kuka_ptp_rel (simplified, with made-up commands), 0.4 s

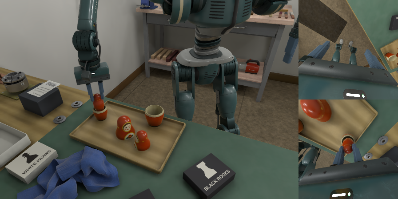R joints -11 128 -44 103 -45 38 -29, 274 -571 107, 0 0 -100, 12 -99 0, 26. L joints 106 20 -91 85 -75 95 -114, 476 49 275, 0 0 -100, 0 -100 0, 110. Torso joints 453. Base. Camera 941 -499 540, -80 15 -58, 20 98 -3

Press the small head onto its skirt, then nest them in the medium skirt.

R: PTP_REL {A1 -4.11, A2 -2.99, A3 1.91, A4 -1.04, A5 -2.41, A6 -2.78, A7 1.05}
R: GRIP(15.2)
